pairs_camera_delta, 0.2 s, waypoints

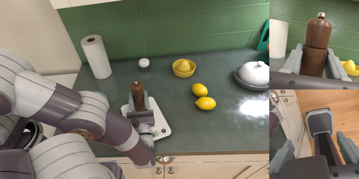R -38 234 311, 13 67 73, -2 74 -68, 94. L 14 24 611, -8 -88 47, 99 -12 -6, 47. Camera 1534, -13 -67 -73

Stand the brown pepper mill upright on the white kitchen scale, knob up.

R: position x=+0 y=+0 z=+0 rotation rx=+0.0 ry=+0.0 rz=-0.1 | L: position x=+4 y=+19 z=+22 rotation rx=-0.1 ry=+0.1 rz=+0.1 grip=-4
